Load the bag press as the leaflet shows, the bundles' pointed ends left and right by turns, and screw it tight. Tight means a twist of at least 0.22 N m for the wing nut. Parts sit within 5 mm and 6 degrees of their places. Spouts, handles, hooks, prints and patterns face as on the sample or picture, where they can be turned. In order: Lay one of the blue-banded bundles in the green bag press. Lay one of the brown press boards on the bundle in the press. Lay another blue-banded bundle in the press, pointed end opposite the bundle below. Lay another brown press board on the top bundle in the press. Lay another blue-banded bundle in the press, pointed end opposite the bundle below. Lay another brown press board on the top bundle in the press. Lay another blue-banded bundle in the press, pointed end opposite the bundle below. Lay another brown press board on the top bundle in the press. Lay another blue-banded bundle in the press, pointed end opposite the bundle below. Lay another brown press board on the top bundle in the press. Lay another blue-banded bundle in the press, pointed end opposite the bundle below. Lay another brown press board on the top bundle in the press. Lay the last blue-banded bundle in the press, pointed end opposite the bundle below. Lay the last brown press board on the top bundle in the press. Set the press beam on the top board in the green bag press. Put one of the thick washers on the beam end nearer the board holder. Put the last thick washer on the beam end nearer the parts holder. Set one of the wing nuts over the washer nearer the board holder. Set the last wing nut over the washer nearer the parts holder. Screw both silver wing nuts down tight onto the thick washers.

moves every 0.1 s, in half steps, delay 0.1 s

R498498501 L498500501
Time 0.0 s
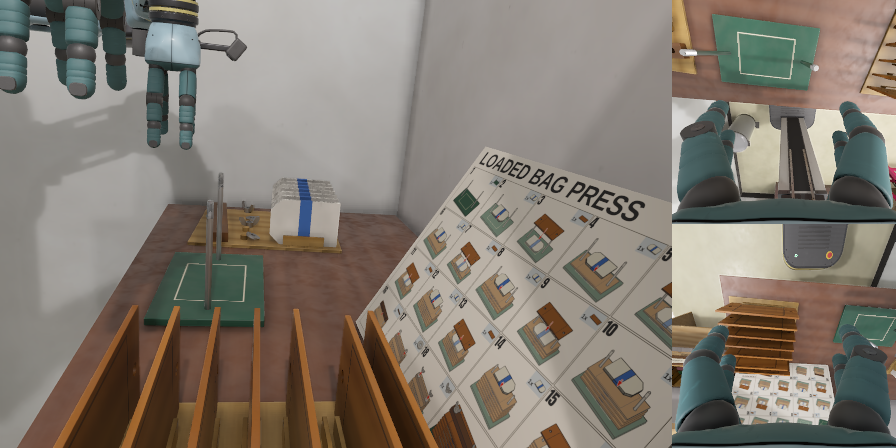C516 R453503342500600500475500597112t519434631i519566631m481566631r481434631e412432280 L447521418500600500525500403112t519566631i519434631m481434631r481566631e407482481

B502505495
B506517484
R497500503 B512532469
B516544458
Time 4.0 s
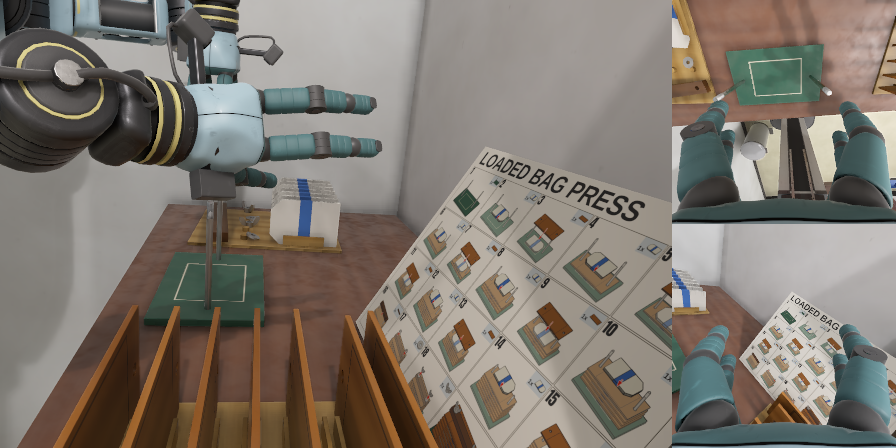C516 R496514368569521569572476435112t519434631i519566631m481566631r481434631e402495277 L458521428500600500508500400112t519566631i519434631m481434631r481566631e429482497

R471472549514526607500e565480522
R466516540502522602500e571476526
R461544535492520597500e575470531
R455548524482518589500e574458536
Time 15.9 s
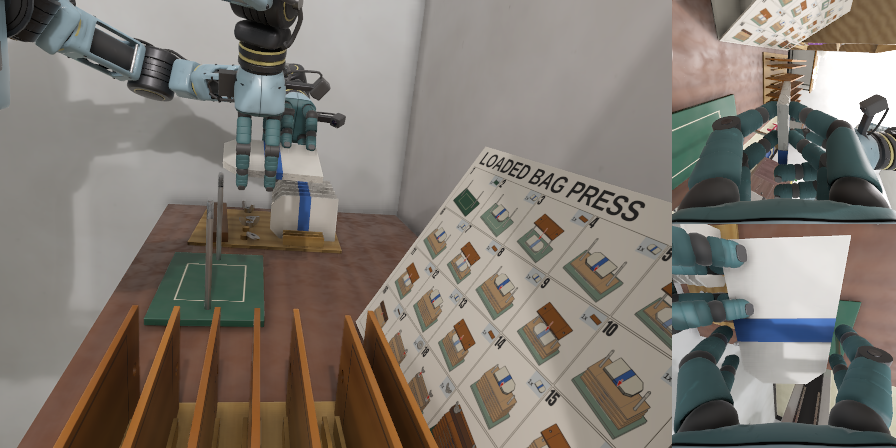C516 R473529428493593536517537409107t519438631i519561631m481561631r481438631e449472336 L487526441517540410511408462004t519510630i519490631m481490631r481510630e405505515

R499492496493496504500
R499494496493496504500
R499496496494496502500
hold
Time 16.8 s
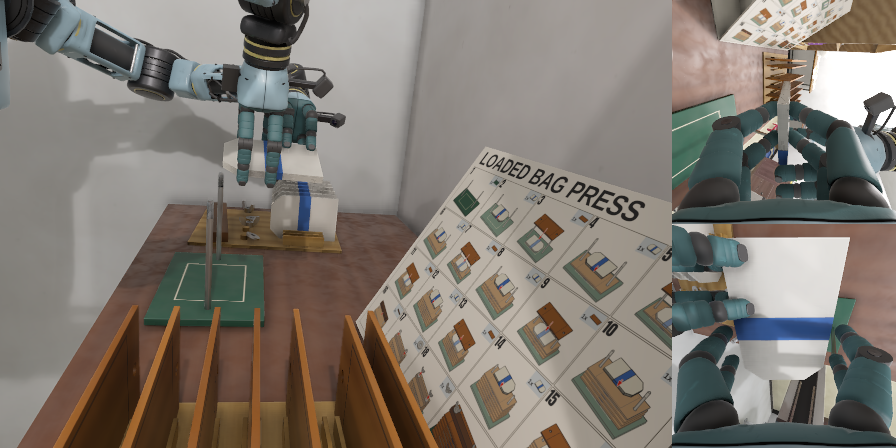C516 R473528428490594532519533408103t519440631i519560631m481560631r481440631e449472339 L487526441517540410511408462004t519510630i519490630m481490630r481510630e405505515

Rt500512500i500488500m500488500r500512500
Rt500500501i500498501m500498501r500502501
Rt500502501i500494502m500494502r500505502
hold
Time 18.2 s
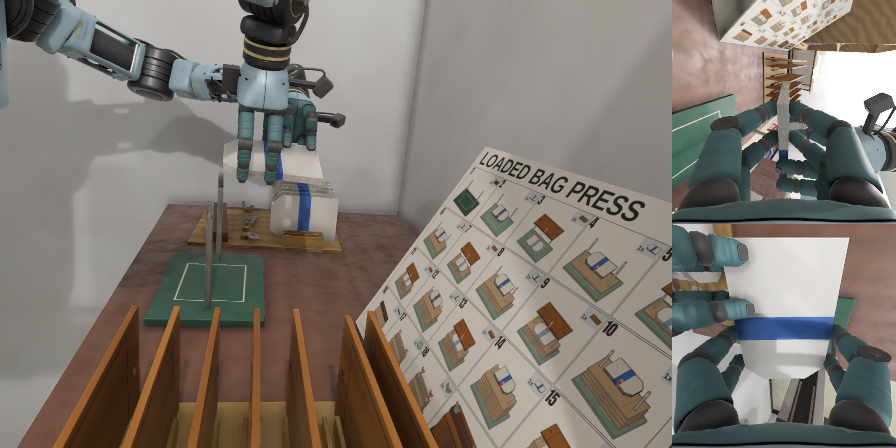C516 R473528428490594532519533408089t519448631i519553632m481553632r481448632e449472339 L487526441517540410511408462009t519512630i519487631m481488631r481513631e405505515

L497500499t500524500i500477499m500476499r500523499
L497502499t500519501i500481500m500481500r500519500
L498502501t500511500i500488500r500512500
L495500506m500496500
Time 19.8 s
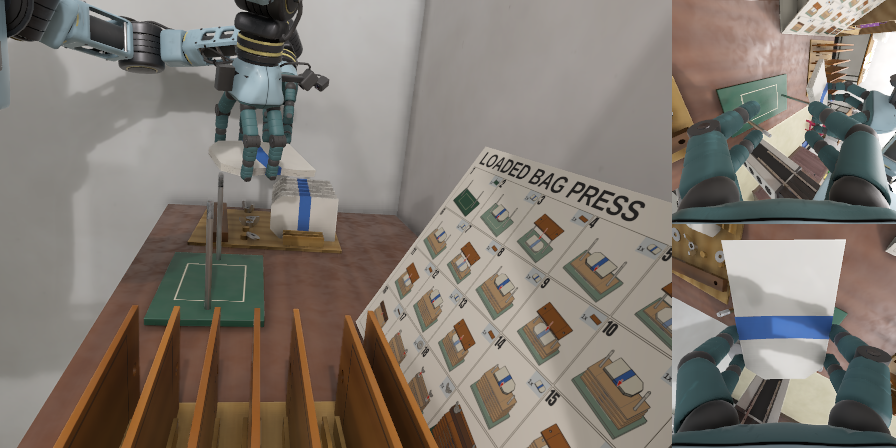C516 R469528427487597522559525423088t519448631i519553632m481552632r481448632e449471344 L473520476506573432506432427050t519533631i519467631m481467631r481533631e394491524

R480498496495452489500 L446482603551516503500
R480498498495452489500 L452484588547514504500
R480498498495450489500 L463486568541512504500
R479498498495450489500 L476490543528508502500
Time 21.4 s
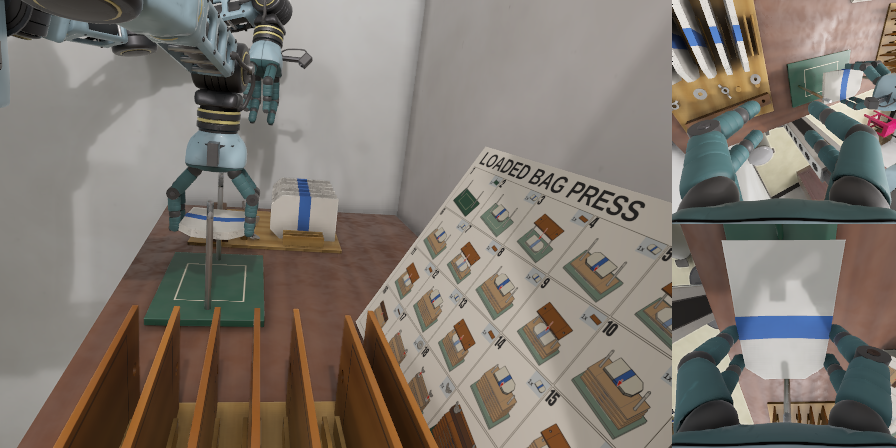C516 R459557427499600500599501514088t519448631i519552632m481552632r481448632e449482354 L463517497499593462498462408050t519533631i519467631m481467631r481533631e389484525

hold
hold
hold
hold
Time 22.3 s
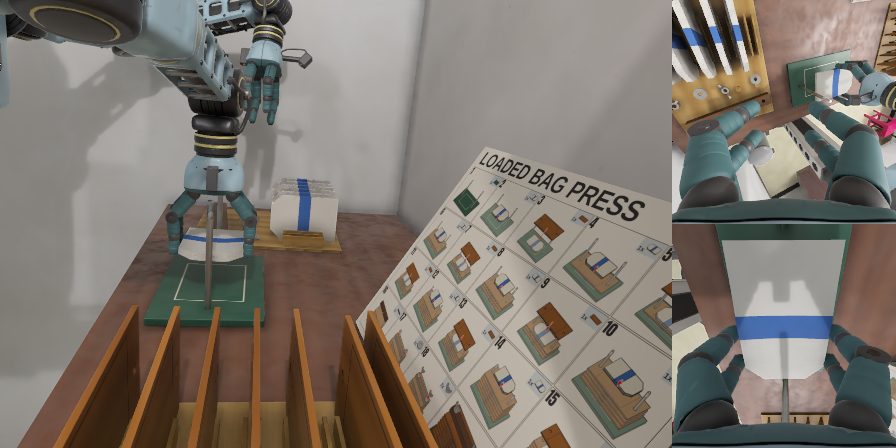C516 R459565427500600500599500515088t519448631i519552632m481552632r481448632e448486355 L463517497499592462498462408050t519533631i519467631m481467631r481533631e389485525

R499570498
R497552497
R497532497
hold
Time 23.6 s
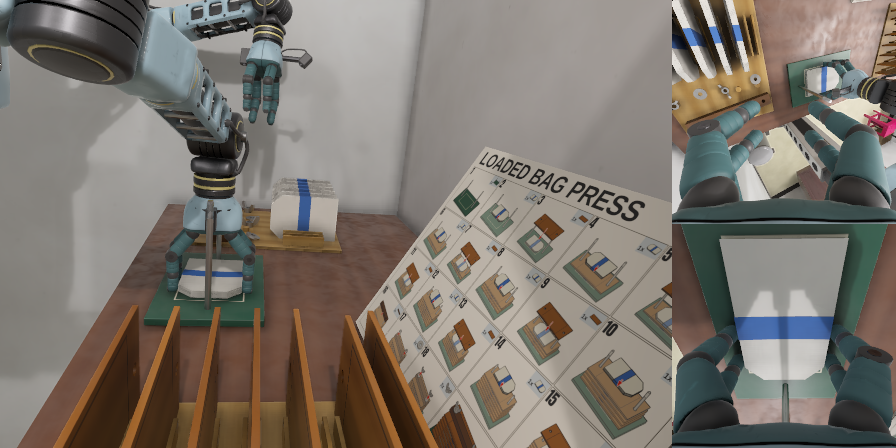C516 R459577427500600500599500515094t519445631i519555631m481555631r481445631e447492357 L463517497499592462498462408050t519533631i519467631m481467631r481533631e389485525

R499474498t500497500r500498500
R499468496r500499500
R497476497i500501500m500501500
hold
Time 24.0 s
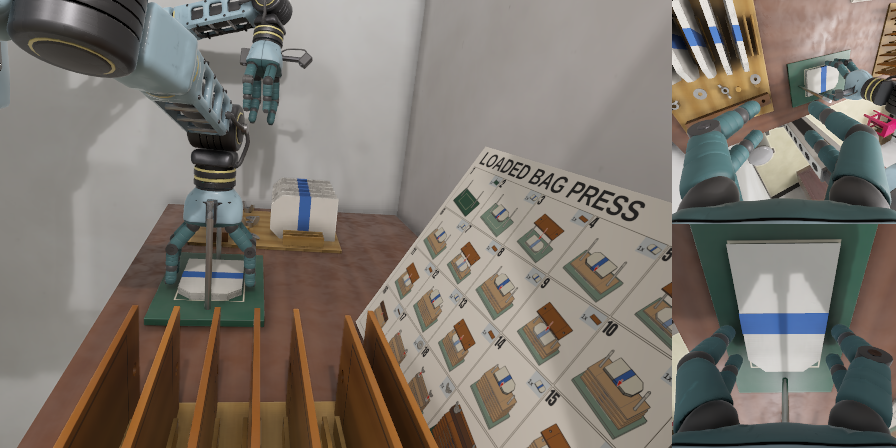C516 R459573427500600500599500515101t519441631i519558631m481558631r481442631e448490356 L463517497499592462498462408050t519533631i519467631m481467631r481533631e389485525

R497494499
hold
hold
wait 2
Lt500504501i500496501m500496501r500504501
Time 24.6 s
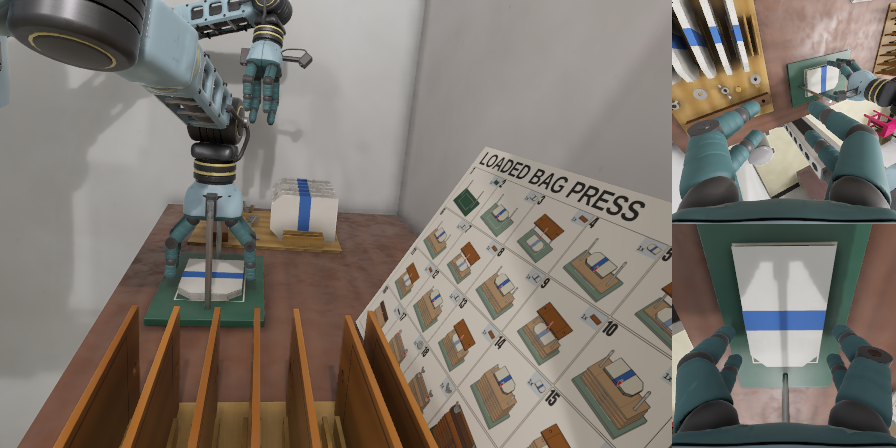C516 R459572427500600500599500515102t519441631i519559631m481559631r481442631e448489356 L463517497499592462498462408050t519533631i519467631m481467631r481533631e389485525

Lt500520501i500480501m500480501r500520501
Lt500539496i500458495m500458495r500542495
Lt500552485i500450487m500450487r500550487
Lt500541483i500454481m500455481r500546481
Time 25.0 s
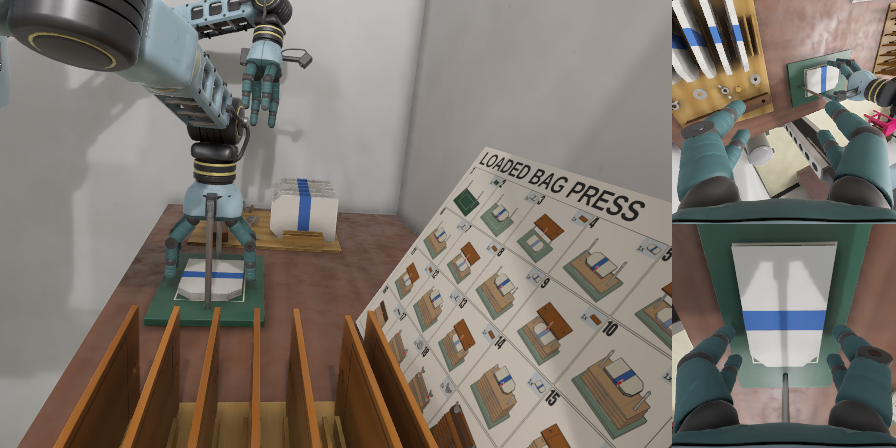C516 R459572427500600500599500515102t519441631i519559631m481559631r481442631e448489356 L463517497499592462498462408112t519568629i519434630m481434630r481565630e389485525

Lt500526484i500471483m500471483r500529483
hold
hold
Lm500498498
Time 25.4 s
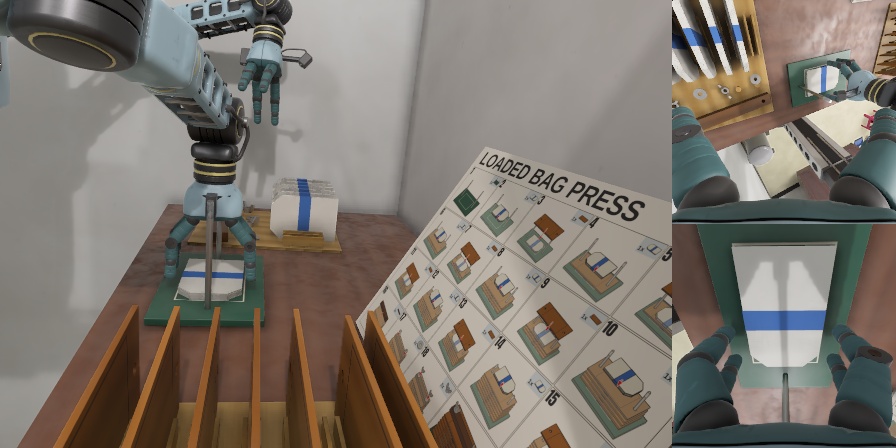C516 R459572427500600500599500515102t519441631i519559631m481559631r481442631e448489356 L463517497499592462498462408112t519593614i519406614m481406613r481594614e389485525

R499486498t500513500i500488500m500489500r500511500 Lt500487509i500513508m500513508r500487508
R499464498m500488500 Lr500487508
R499430498t500512500i500489500m500489500r500511500e505462488 Lt500487508
R497396497t500512500i500489500m500489500r500511500e507444487 Lt500490506i500510506m500511507r500490506
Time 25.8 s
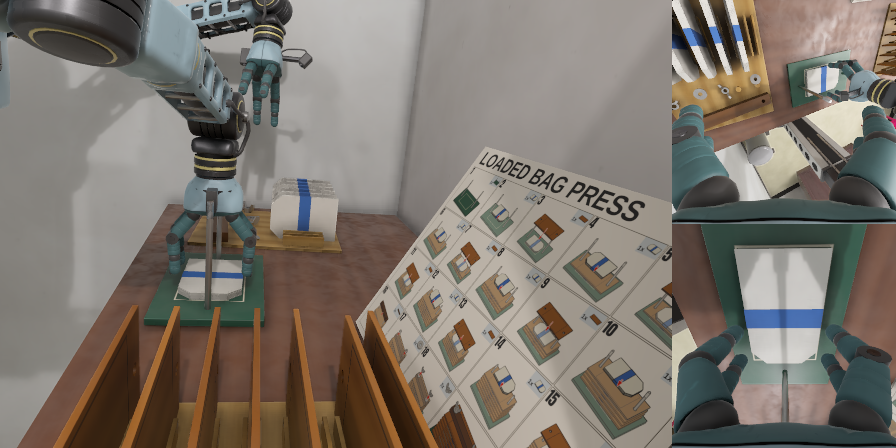C516 R459567427500600500599500515079t519453631i519549631m481549631r481451631e448487355 L463517497499592462498462408112t519581623i519417621m481417621r481583621e389485525

R497370499t500512500i500489500m500489500r500511500e503432484 Lt500492505i500510506m500511507r500490506
R497358497t500512500i500489500m500489500r500511500e501430483 Li500507504m500506504r500491506
R499360490t500512500i500489500m500489500r500511500e498432480 Lt500496502i500506504m500506504e508506498
R499372475t500512500i500489500m500489500r500511500 Lt500496502i500505503m500505503r500495503
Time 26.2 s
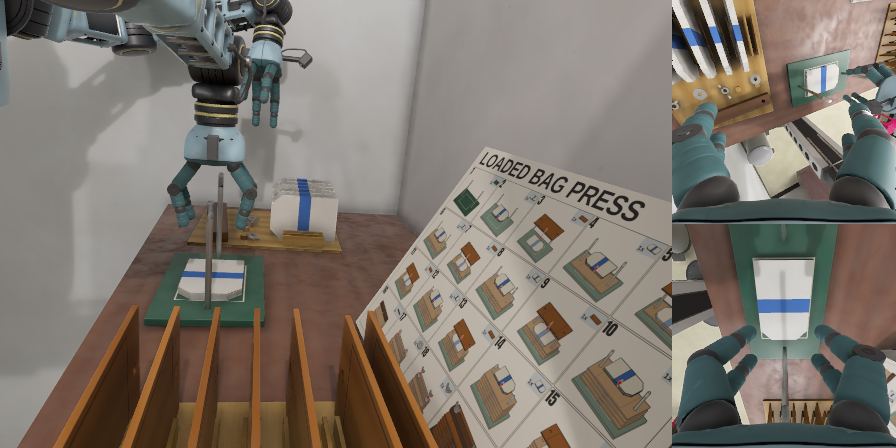C516 R459546426500600500599500515054t519467631i519537631m481537631r481463631e449476352 L463517497499592462498462408112t519573627i519426626m481426626r481573627e389485525

R500400448t500512500i500488500m500488500r500512500 Lt500490504i500514506m500514506r500487505
R502438411500500500500t500512500i500488500m500488500r500512500 L499498496502500499500t499500500i500501500m500501500r500499500
R504470379t500505500i500487500m500487500r500513500 Lt500502499i500498499m500498499r500502499
R506490358t500505500i500492500m500489500r500508500e488490368 Lt500505498
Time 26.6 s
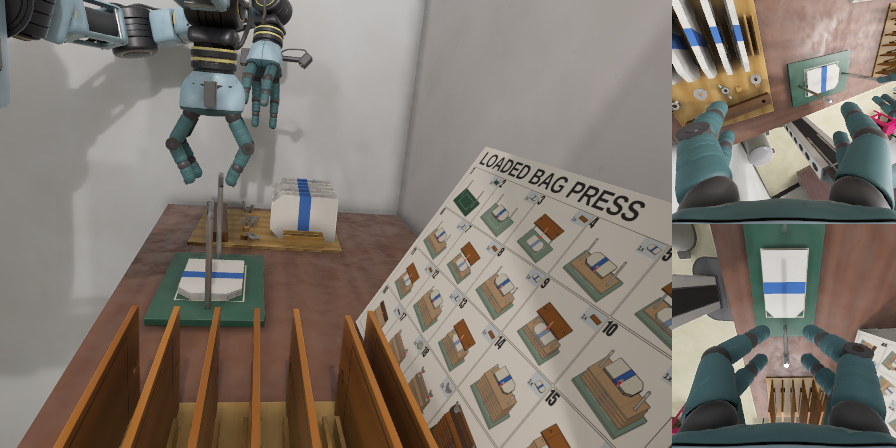C516 R460533416501600501599499515027t519480631i519524632m481524632r481476632e449469339 L463517497499593462498462407112t518569629i519431629m481431629r481569629e390485525

R507498349499500498500t500503500i500494500m500494500r500506500e477490365 L497498497i500497499m500497499
R506500345i500497499m500497499r500503499
R504500346t500506498i500491497m500493497r500509497
R504500344t500501500i500498500m500498500r500502500
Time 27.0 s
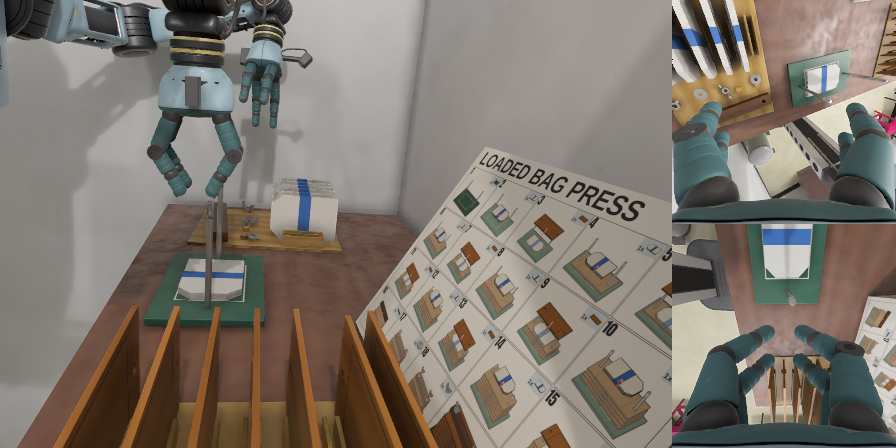C516 R461533391502600501599498515017t519484631i519517631m481517631r481483631e444468316 L463517497499593463498463407112t519572628i519428628m481428628r481572628e389485525

R506502343
R506504343498500501500t500498501i500502501r500498501e421514380
R506508343e410516386
R504516344497500499500
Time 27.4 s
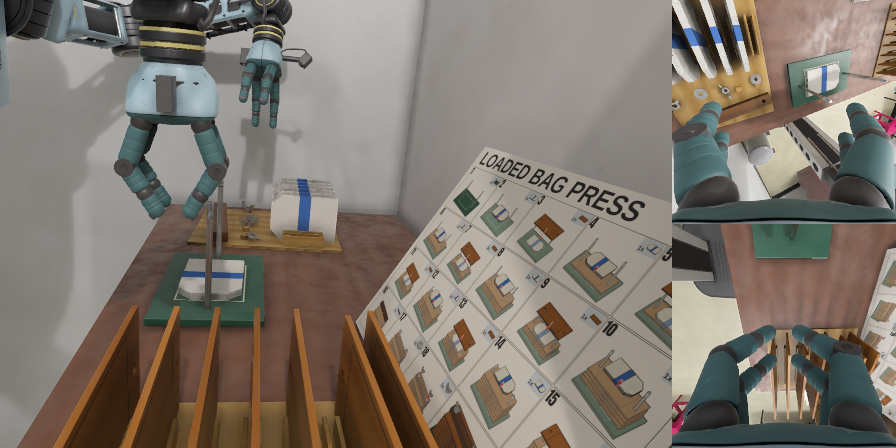C516 R462533367502600501599498515016t519484631i519516631m481516631r481484631e431471296 L463517497499593463498463407112t519572628i519428628m481428628r481572628e389485525

R504524346
R504528346
R504532346
R504534346497500499500
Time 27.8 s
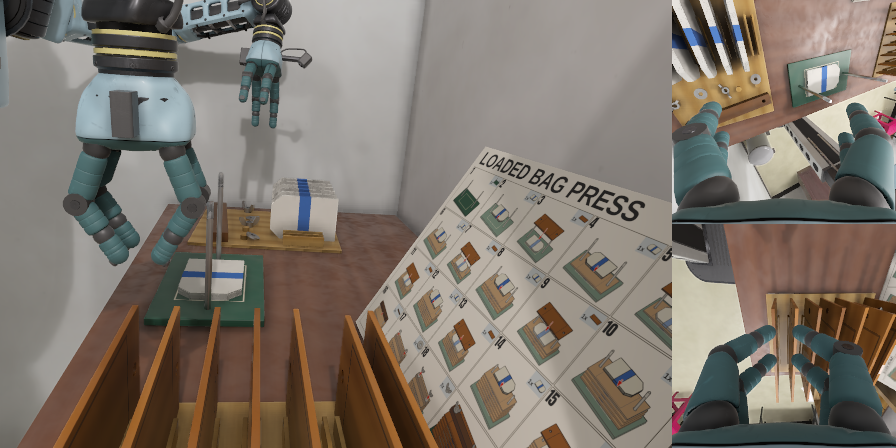C516 R464537343503600501599497515017t519484631i519517631m481516631r481483631e415476282 L463517497499593463498463407112t519572628i519428628m481428628r481572628e389485525

R503534355
R503536367
R501534395
R501532429
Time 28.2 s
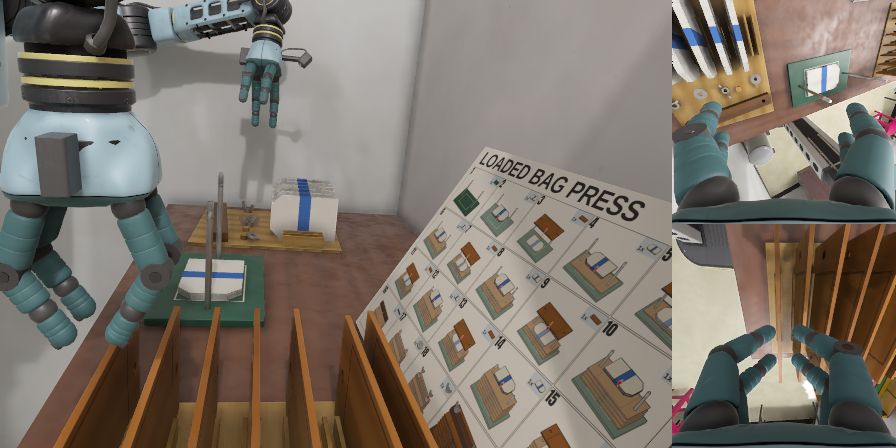C516 R464542321503600501599496516017t519484631i519517631m481516631r481483631e401481276 L463517497499593463498463407112t519572628i519428628m481428628r481572628e390485525

R500524460
hold
R498506494500500500500
R497502499
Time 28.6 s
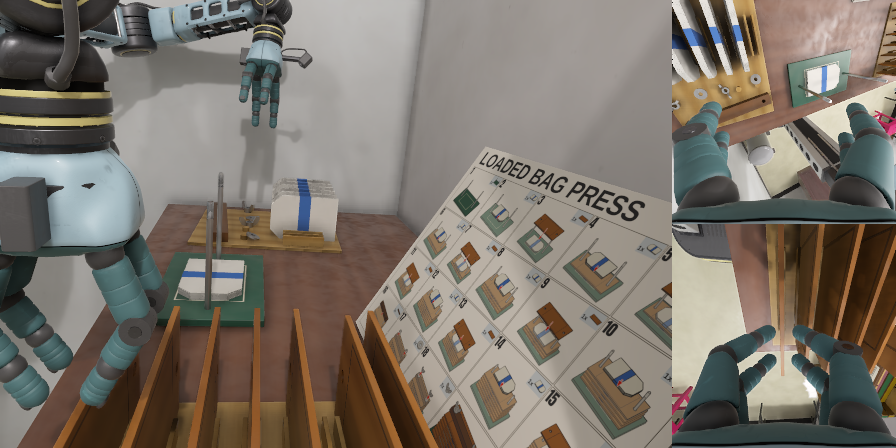C516 R465545316503600501599497516017t519484631i519517631m481516631r481483631e399482275 L463517497499593463498463407112t519572628i519428628m481428628r481572628e390485525

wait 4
L498500501
R499498503 L499500503
hold
L498500501
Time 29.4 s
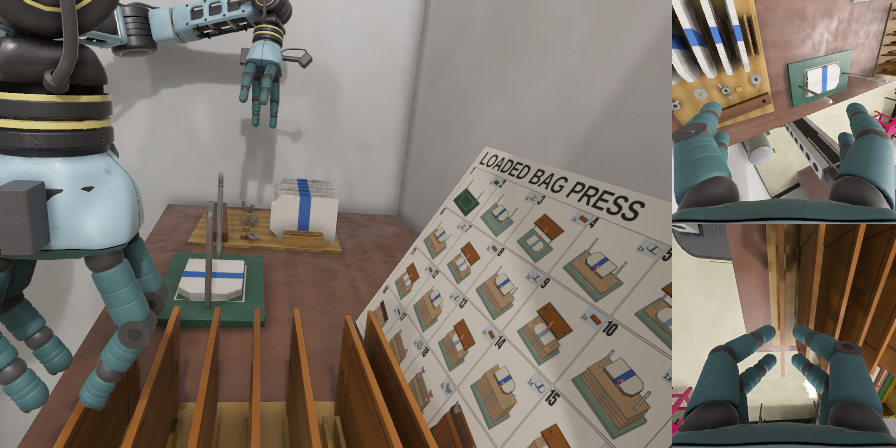C516 R465546316503600501599497516017t519484631i519517631m481516631r481483631e399482275 L463517497499593463498463407112t519572628i519428628m481428628r481572628e390485525

R498500501
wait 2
R496506501
R495514504
R493522504
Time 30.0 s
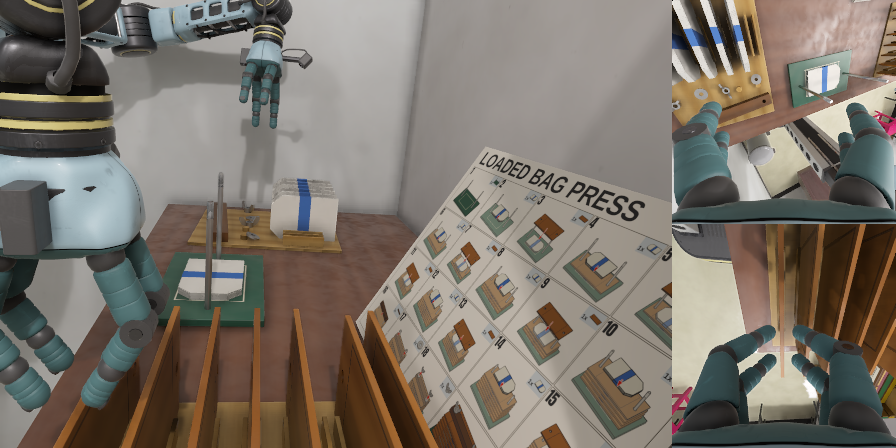C516 R465546317503600501599497516017t519484631i519517631m481516631r481483631e399482275 L463517497499593463498463407112t519572628i519428628m481428628r481572628e390485525

R495528504
R496536501
R498542501
R498540501
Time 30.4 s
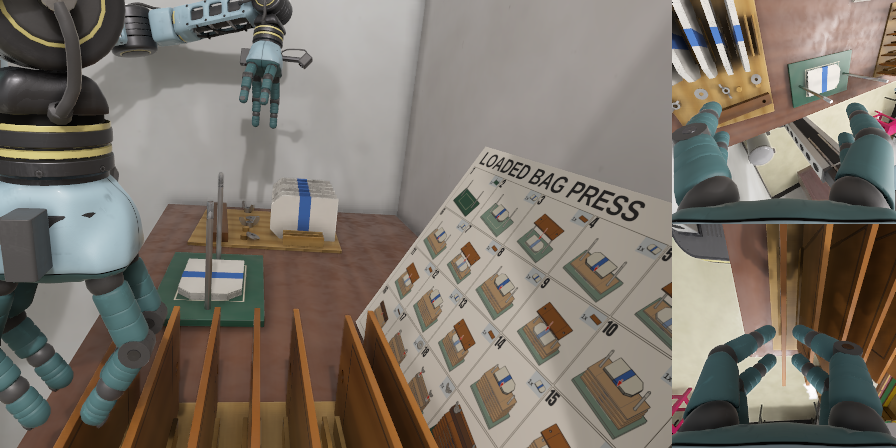C516 R464551317503600501599497516017t519484631i519517631m481516631r481483631e400482275 L463517497499593463498463407112t519572628i519428628m481428628r481572628e390485525

R498532501
R497518499
hold
R497502499
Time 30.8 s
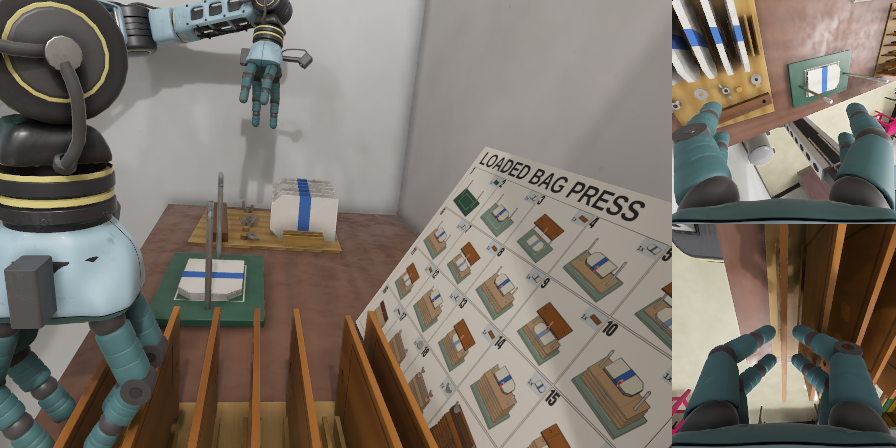C516 R464556317503600501599497516017t519484631i519517631m481516631r481483631e400483275 L463517497499593463498463407112t519572628i519428628m481428628r481572628e390485525

hold
hold
R500500500t500505500i500495500m500494500r500505500
hold
R500500500t500505500i500495500m500494500r500505500
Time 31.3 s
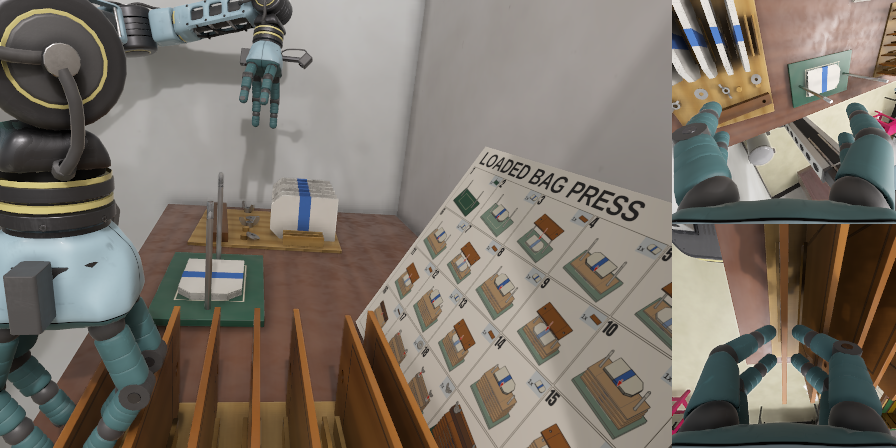C516 R464556317503600501599497516011t519487631i519514631m481513631r481486631e400483276 L463517497499593463498463407112t519572628i519428628m481428628r481572628e390485525

R500498500t500505500i500495500m500494500r500505500
Rt500505500i500495500m500494500r500505500
Rt500505500i500495500m500494500r500505500
Rt500501500i500499500m500498499r500501500
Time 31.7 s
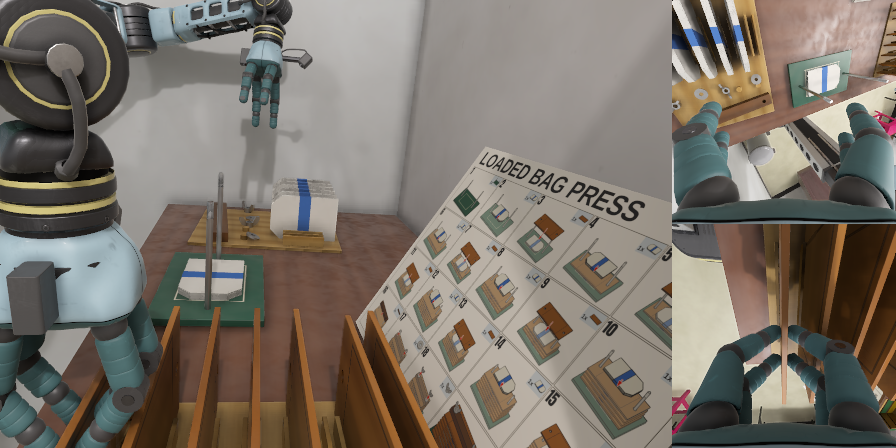C516 R465556317503600501599497516003t519491632i519510632m481509633r481490632e401483276 L463517497499593463498463407112t519572628i519428628m481428628r481572628e390485525

R498498501t500512493i500482490m500480489r500518490
R498490501t500523485i500466476m500465474r500534476
R497472499t500531477i500458463m500457461r500542463
R496438499t500529479i500459465m500458462r500541465
R496404499t500528480
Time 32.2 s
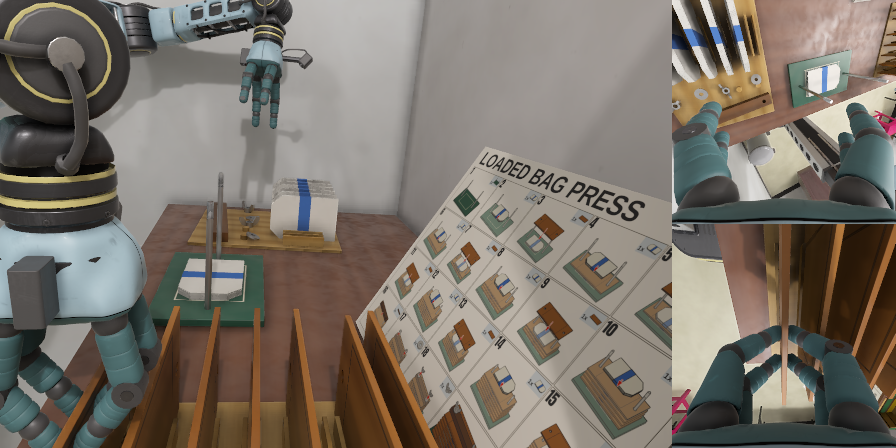C516 R465554317503600501599497516000t519493630i519508630m481507631r481492630e400482275 L463517497499593463498463407112t519572628i519428628m481428628r481572628e390485525

R494378500t500528481r500540466
R494366502503496497500m500458463
R497366509510486493500
R499374523519476486500 L499500496
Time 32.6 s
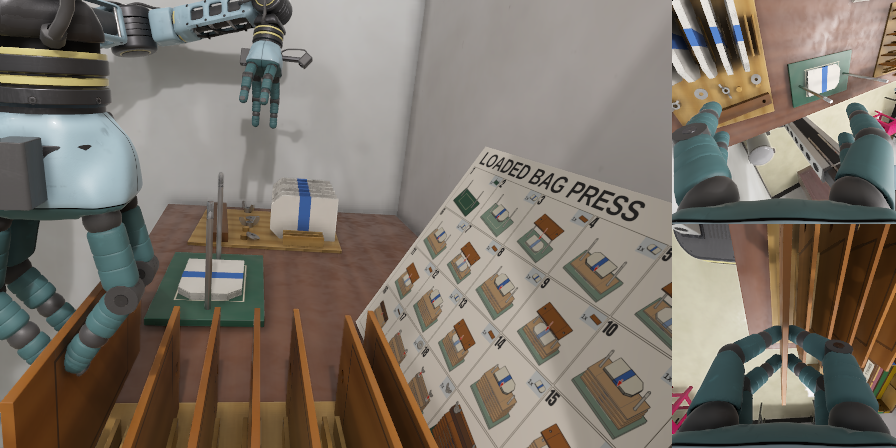C516 R464535317505600502599495517000t519493630i519508630m481507631r481492630e397481275 L463517497499593463498463407112t519572628i519428628m481428628r481572628e390485525

R505402544523468480500 L500498479
R512436565526466477500 L501498456
R520468584528464477500 L506498425
R525488595528464477500 L509498401
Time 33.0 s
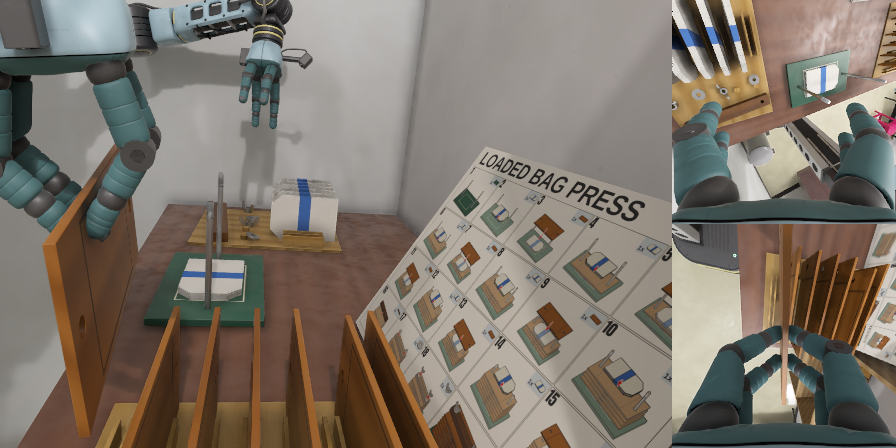C516 R466520325514598515593482531000t519493630i519508630m481507631r481492630e396480274 L463517493499593463498463407112t519572628i519428628m481428628r481572628e391486525

R527496600530462476500 L510498386
R528500602530462474500e525490507 L511496379e532508490
R526500603530462474500e528488508 L508496378e556512476
R526500603530464474500 L508496378
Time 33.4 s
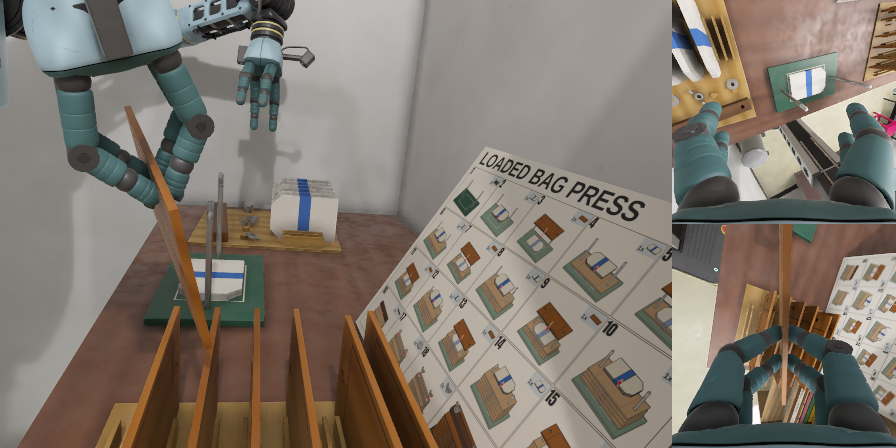C516 R471519342521592534582465545000t519493630i519508630m481507631r481492630e400478276 L466517475499593463498463407112t519572628i519428628m481428628r481572628e398487522

R526500603530464476500 L510496377
R528500604532464475500 L511496379
R528502604532464475500 L510496377
R528502604532464473500 L510498377
